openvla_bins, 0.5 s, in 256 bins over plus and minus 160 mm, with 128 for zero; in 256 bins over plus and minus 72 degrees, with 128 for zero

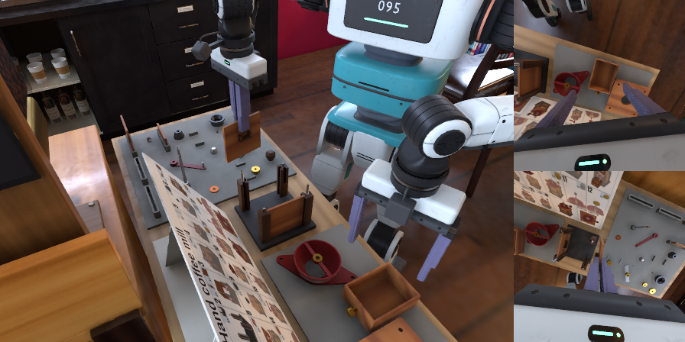R -34 -105 762, 3 75 67, -62 -51 60, 5. L 224 139 584, 3 75 66, 78 40 -48, 113. Base. Camera 1455, -3 -75 -66

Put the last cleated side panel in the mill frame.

161 143 125 128 142 140 0 128 128 128 128 128 128 225 128 128 128
